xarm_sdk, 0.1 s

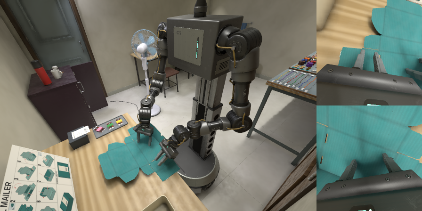R 473 -20 817, 30 19 -94, 53 -85 0, 76. L 482 174 852, 72 -9 -68, -9 -100 3, 26. Base. Camera 690 583 1584, -41 -69 -60, -83 56 -8
right.set_servo_cartesian([472.8, -20.5, 817.4, 180.0, -20.4, 32.2])
right.set_gripper_position(586)
left.set_servo_cartesian([482.1, 173.5, 851.9, 177.7, -46.9, -3.8])
left.set_gripper_position(201)
base.move(0.0, 0.0, 0.0)

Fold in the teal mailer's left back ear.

right.set_servo_cartesian([471.2, -21.2, 810.4, 180.0, -19.8, 32.6])
left.set_servo_cartesian([503.5, 173.8, 848.9, 170.8, -44.8, 1.9])
left.set_gripper_position(239)
base.move(0.1, 0.0, 0.0)
